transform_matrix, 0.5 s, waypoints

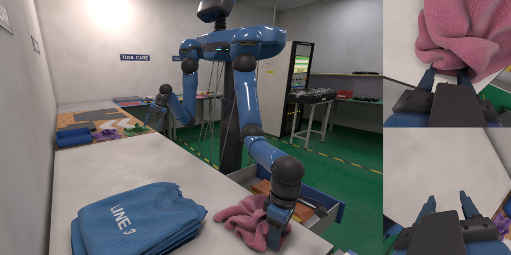R 425 -128 964, 50 5 -87, 72 -58 38, 61. L 422 639 798, 1 0 -100, -98 -18 -1, 54. Base. Camera 898 840 1278, -59 -75 -29, -78 62 -1
right matrix: 0.487 0.717 0.499 0.425 0.810 -0.584 0.048 -0.128 0.326 0.381 -0.865 0.964; gripper: 0.061
left matrix: 0.180 -0.984 0.005 0.422 -0.984 -0.180 0.001 0.639 0.000 -0.005 -1.000 0.798; gripper: 0.054
base: 0.000 0.000 0.000

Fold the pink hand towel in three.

right matrix: 0.487 0.717 0.499 0.425 0.810 -0.585 0.048 -0.129 0.326 0.380 -0.865 0.964
left matrix: 0.179 -0.984 -0.002 0.421 -0.984 -0.179 0.000 0.638 0.000 0.002 -1.000 0.794; gripper: 0.044
